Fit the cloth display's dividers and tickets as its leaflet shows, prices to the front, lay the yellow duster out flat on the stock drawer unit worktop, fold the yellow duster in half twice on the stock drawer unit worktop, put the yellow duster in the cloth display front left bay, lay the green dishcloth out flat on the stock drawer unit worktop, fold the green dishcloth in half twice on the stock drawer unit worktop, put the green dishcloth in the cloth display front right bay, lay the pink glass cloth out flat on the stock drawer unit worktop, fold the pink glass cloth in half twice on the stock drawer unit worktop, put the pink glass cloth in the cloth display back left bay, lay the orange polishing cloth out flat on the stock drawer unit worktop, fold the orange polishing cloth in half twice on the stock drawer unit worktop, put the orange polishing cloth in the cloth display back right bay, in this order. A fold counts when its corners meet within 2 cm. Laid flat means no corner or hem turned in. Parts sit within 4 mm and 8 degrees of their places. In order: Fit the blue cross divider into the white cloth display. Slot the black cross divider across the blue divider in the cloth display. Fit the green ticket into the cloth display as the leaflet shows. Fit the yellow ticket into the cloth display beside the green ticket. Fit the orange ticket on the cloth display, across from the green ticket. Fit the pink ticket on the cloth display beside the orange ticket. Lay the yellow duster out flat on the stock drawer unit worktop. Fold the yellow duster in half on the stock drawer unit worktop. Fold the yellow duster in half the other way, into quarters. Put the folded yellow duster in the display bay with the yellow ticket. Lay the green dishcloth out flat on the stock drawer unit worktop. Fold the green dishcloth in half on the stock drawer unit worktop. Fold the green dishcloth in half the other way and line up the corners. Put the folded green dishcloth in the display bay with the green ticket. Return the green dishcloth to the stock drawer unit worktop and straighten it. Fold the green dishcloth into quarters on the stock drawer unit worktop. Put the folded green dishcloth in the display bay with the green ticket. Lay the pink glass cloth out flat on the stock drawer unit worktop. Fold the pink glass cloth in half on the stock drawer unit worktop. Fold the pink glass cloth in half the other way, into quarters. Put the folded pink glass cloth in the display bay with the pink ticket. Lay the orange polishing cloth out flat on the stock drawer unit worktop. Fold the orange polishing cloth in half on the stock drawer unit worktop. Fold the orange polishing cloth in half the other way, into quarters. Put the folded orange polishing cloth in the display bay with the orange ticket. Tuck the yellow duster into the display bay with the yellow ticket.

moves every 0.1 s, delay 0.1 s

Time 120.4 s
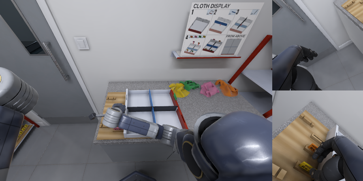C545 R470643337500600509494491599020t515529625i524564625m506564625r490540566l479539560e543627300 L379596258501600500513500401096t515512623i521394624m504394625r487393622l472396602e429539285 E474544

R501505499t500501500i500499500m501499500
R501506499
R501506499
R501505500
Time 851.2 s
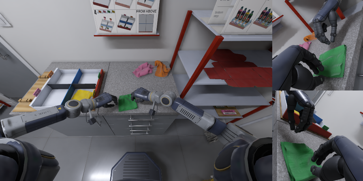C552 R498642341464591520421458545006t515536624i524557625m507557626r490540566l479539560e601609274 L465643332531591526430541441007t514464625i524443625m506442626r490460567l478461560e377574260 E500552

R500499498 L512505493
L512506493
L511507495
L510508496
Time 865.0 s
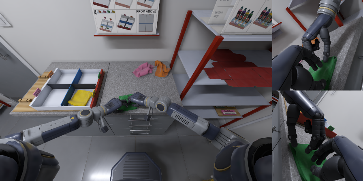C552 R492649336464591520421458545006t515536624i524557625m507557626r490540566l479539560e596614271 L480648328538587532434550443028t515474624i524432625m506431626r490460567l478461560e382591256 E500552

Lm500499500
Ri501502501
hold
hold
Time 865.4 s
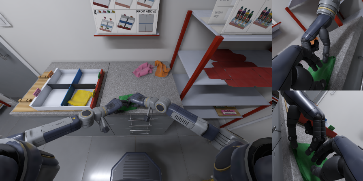C552 R492650336464591520421458545006t515536624i524556625m507557626r490540566l479539560e596615271 L480649328538587533435550443027t515475624i524432625m506433625r490460567l478461560e383592256 E500552

Ri501502501 L501501500m500497501
L501504500
L501505500
Ri500503501 L501504499m500497501
L501503499
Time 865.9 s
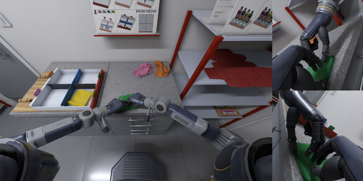C552 R492650336464591520421458545005t515536624i524556625m507557626r490540566l479539560e596615271 L481650328538587533435550443027t515475624i524432625m506433625r490460567l478461560e383594255 E500552

Ri500504501 Lm501496501
Ri501504500
hold
L501500499m501497500
Ri501506501 L501502500
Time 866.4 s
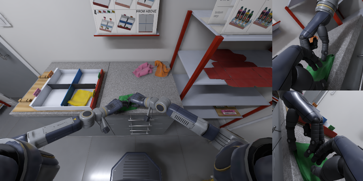C552 R492650336464591520421458545005t515536624i523555624m507557626r490540566l479539560e596614271 L480651328538587533435550443028t515475624i524432625m506432625r490460567l478461560e384595255 E500552

Ri501506502 L501503501
Ri502506502
Ri502506502 Lm500496501
L502500499
L502501499
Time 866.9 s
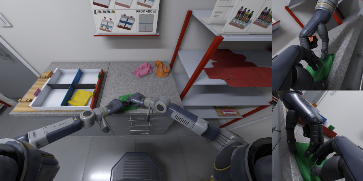C552 R492650336464591520421458545006t515536624i524557625m507557626r490540566l479539560e596614271 L480652329538587533435550443027t515475624i524432625m506433625r490460567l478461560e384595255 E500552

hold
L502501499m501495502
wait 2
R498502498
R498504498 L502501499
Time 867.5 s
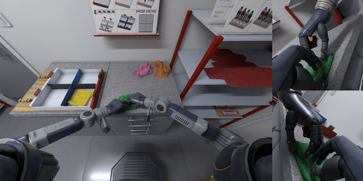C552 R492650336464591520421458545006t515536624i524557625m507557626r490540566l479539560e596614271 L480652329538587533435550443028t515474624i524432625m506432626r490460567l478461560e384596255 E500552

R498506498 L502501499
R498506498 L502501499
R498504498 Lt500502500m500494501
L502501499t500503500
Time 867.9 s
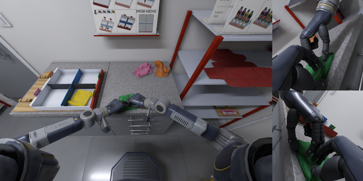C552 R492652336463591521421458545006t515536624i524557625m507557626r490540566l479539560e596615271 L480653329538587533435550443025t515473624i524432625m506433625r490460567l478461560e384596255 E500552

Lm501493501
L502501499t500504501
Lt500505501m501492501
R498501498 L502502499
hold
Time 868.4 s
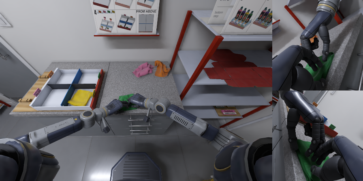C552 R492652336463591521421458545006t515536624i524557625m507557626r490540566l479539560e596615271 L480653329538587533435550443025t515472624i524432625m506433625r490460567l478461560e384596255 E500552

Lt500506502m501492502
R499501498 L503501499t500507502
R500501498 Lt500508502m501491502
R502501498 L503502499
R503501498 Lt500508501
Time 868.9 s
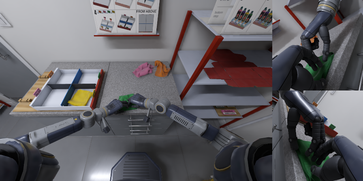C552 R493652336463591520421458545006t515536624i524558626m507557626r490540566l479539560e596614271 L480653329538587533435550443026t515473624i524432625m506431625r490460567l478461560e384596255 E500552

R503500499i501504501 L502502499t500509501
R503500499 L502501499m501495501
R504501499 Lt501509501m501497501
R504501499i500502501
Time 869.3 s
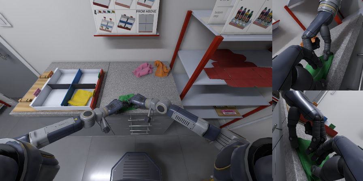C552 R494653336463591520421458545007t515536624i524560626m507557626r490540566l479539560e597614271 L481652329538587533435550443030t514474624i524432625m507427626r490460567l478461560e384596255 E500552

R504500500 Lm501500500
R503500500i500499500 Lm500502499
Ri499497499 Lm499504499
Ri499497499 Lm499505499
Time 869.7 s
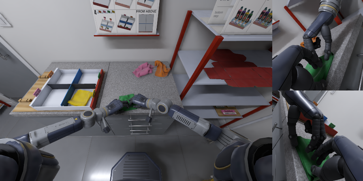C552 R495653336463591520421458545007t515537624i524560626m507557626r490540566l479539560e598613271 L481652329538587532434550443030t514475624i524432625m507428626r490460567l478461560e384596255 E500552

hold
hold
R500497498 L499498499t502507502
R500493498t500499501 L499494498
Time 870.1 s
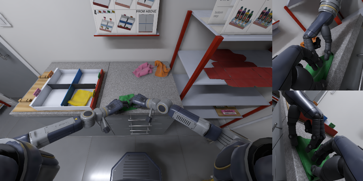C552 R495652336464591520421458545006t515537624i523558626m507557626r490540566l479539560e598613270 L481652329538587532434550443030t515477625i524432625m507432625r490460567l478461560e384595256 E500552

R500489499 L499490497t501505501
R501486499501500500500 L499487497t500499500
R503487501 L496488499500500501500t499495499
R504489503 L492489500t499494499m500499500
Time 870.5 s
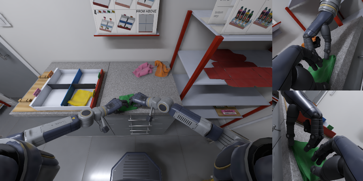C552 R495647336464591521421458544007t515536625i523558626m507557626r490540566l479539560e599612270 L480647328537587532434549443033t516480626i524432625m507432625r490460567l478461560e382590257 E500552

R505491504 L489491502500500501500t499496499
R506491504500500501500 L488492502499500501500i500499500
R506491504 L488492501499500501500
R506491504 L488492501499500501500
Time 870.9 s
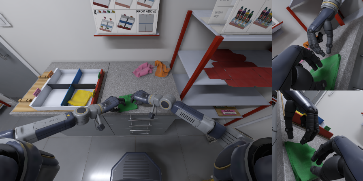C552 R498643338463590521421457544007t515536625i523558626m507557626r490540566l479539560e601610272 L474644329536588531433548443030t515476625i524431625m507431625r490460567l478461560e379584257 E500552

R505493503 L491494501
R503495502 L494496501500500501500
R502497501 L497498500
hold
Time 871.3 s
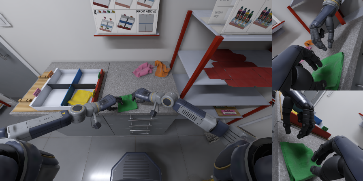C552 R499641340463590521421457544007t515536625i523558626m507557626r490540566l479539560e602608273 L471642329535588531433547443030t515476625i524431625m507431625r490460567l478461560e378580256 E500552

hold
R498501497 L501501498501500499500t500498500m500501500
R495503496 L502504498502500498500t500494499i500502500m500503499r500500499l501500499
R492505495 L502507497502500497500t500496500i500503500m500504500
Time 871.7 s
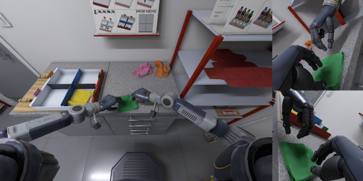C552 R498642339463590521421457544007t515536625i523558626m507557626r490540566l479539560e601609273 L472643329536587532434548443027t515474625i524431625m507432625r490460566l479461560e378583254 E500552

R491506495 L502509497503500496500t500495500i500505500m500505500
R491506495 L502508497503500496500t500496500i500505500m500504500
R491506495 L502507497503500497500t500496500i500505500m500505500
R490506495 L503507497t500496500i500505500m500505500
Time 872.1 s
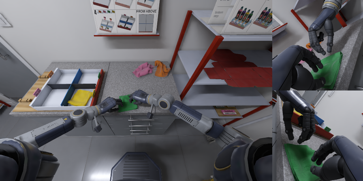C552 R494645337463590521421457544007t515536625i523558626m507557626r490540566l479539560e598612272 L473646328541584536436554445016t515468624i524437625m507437625r490460566l479461559e382594245 E500552

R490506495 L502507498501500499500t500496500i500505500m500505500
R492504496 L501505498t500497499i500502499m500501499
R495502498 L501503498t500491497i499505498m499504498r500500498l500500499
R498501498 Lt500497499i500502500m500502500r500499500l499500500
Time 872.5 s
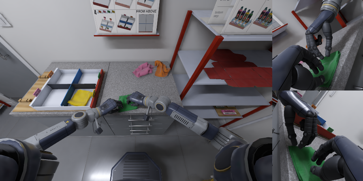C552 R491647336463590521421457544007t515536625i523558626m507557626r490540566l479539560e595615272 L473649328542583536437556446008t515464624i524441625m507441625r490460566l479461559e384597243 E500552

Lt501492498i499504499m500505499r500500499l500500499
Lt501488495i499506498m500506497r500500497l500500497
Lt501486495i499507498m499507497r500500497l501499497
L500500499t499508503i501497502m500496502r500500502l500500502
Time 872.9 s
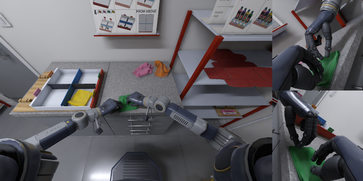C552 R490647336463590521421457544007t515536625i523558626m507557626r490540566l479539560e595615272 L473649328542583536437556446000t516455621i523446624m506447623r490460563l479461557e384597243 E500552

L499503498r500500502l500500502
L499506497r500500502
L499506498i500499500r500500501l500500501
L500505499
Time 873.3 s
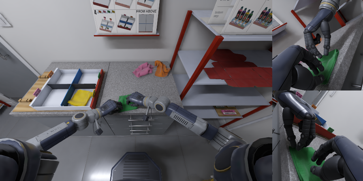C552 R490647336463590521421457544007t515536625i523558626m507557626r490540566l479539560e595615272 L473651328542583536437555446006t515463624i524443626m506443625r490460565l478461559e385599242 E500552

L501503499r500500501
hold
L500500499
L500500499
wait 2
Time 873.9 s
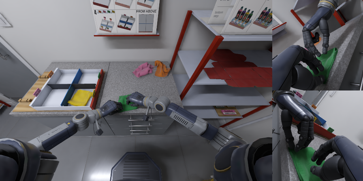C552 R490647336463590521421457544007t515536625i523558626m507557626r490540566l479539560e595615272 L473652327542583536437556446006t515464625i524443625m506443625r490460566l478461559e385600241 E500552

L502499499
L504499499
L504500499
L504500500
L504499500
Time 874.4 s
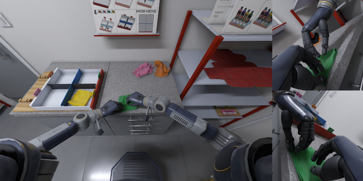C552 R490647336463590521421457544007t515536625i523558626m507557626r490540566l479539560e595615272 L474652328542583536437555446006t515464625i524443625m506443625r490460566l478461559e386600242 E500552

L504499500
L504499499
L504499499
L503499499
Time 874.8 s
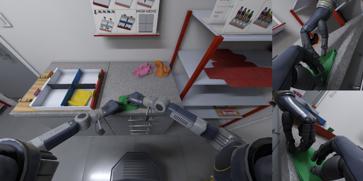C552 R490647336463590521421457544007t515536625i523558626m507557626r490540566l479539560e595615272 L475652328542583536437555446006t515464625i524443625m506443625r490460566l478461559e386600244 E500552

hold
L501500499
hold
hold
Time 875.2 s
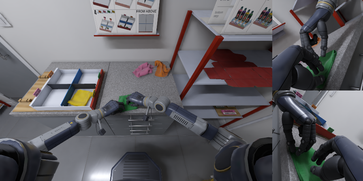C552 R490647336463590521421457544007t515536625i523558626m507557626r490540566l479539560e595615272 L476652328542583536437556446006t515464625i524443625m506443625r490460566l478461559e386601244 E500552

hold
R504497500 L500497499
R509494501 L501495499i500499500
R513492502 L501493499
R515491504 L501491499t500502500i500498500m500498500
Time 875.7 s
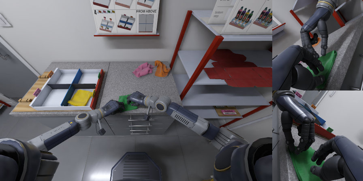C552 R493646336463590521421457544007t515536625i523558626m507557626r490540566l479539560e598613272 L476651328542583536437555446006t515464625i524442625m506443625r490460566l478461559e385599245 E500552

R516490504 L500490500
R517490505e513486503 L500491500t500504500i500497500m500496500
R517492506500500499500e513485504 L498490499500499500500t500505500i500496500m500495500
R517494507 L495489498500498501500m500497500
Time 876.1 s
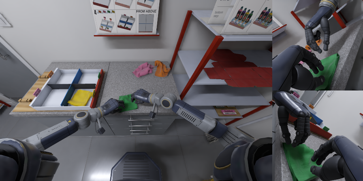C552 R500642339463590521421457544007t515536625i523558626m507557626r490540566l479539560e603607273 L476647328542583536437555446012t515467625i524440625m506439625r490460566l478461559e383596246 E500552

R517495507499500499500 L493489499t500506500i500494500m500494500
R516496507 L494490499499499500500t500503500i500496500m500497500
R513497506 L495492499499499500500t500505500i500494500m500495500
R510498504 L497495499500499501500
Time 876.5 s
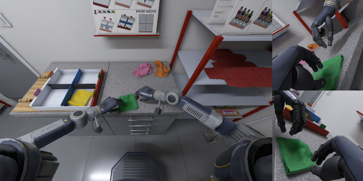C552 R507640342464591520420459545007t515536625i523558626m507557626r490540566l479539560e606604273 L473643328541584536438554444023t515472624i524434625m506434625r490460566l478461559e380591246 E500552

L498497499m500497500
R501499499
hold
R500499499
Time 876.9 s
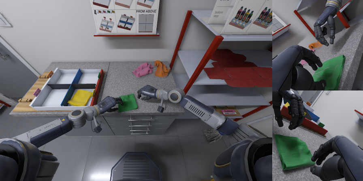C552 R508639343464591520421459545007t515536625i523558626m507557626r490540566l479539560e607603272 L472642328539584537438554443030t515475624i524431625m506431625r490460566l478461559e380590246 E500552

hold
R499500501 L499500500500499500500 B499500498
R497500502500499500500 L497500502 B497500496
R494499504 L495499503500499500500 B495501493
R492499506500498500500 L494499503500498500500 B493501490
